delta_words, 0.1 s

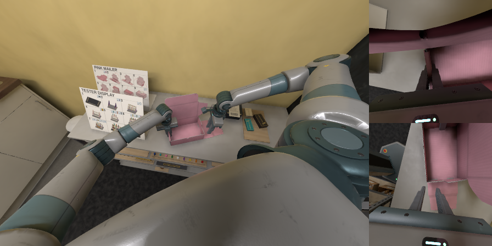R 153 678 387, -12 99 -2, -1 2 100, 35. L -107 771 396, 1 100 0, 97 0 23, 9. Base. Head -26 57. Camera 1656, 0 84 54, 100 0 0

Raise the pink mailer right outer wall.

R right 29 down 5 away 22 tipnear 1 cw 18 tipright 1 close 3 L left 4 down 15 near 2 tipleft 1 close 3
